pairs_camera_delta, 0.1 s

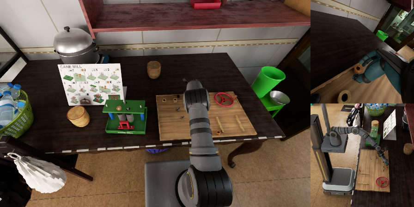R 282 -87 992, -16 35 92, 88 -37 29, 37, tips 12 14 104, 18 64 105, 4 64 105. Base. Camera 1545, 0 -61 -79

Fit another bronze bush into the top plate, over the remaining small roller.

position x=+17 y=+3 z=+19 rotation rx=+0.8 ry=+1.4 rz=+2.2 grip=+1 thumb thumb_x=+0 thumb_y=+0 thumb_z=+0 index index_x=+0 index_y=+0 index_z=+0 middle middle_x=+0 middle_y=+0 middle_z=+0 | base forward=+0 left=+0 turn_left=+0.0
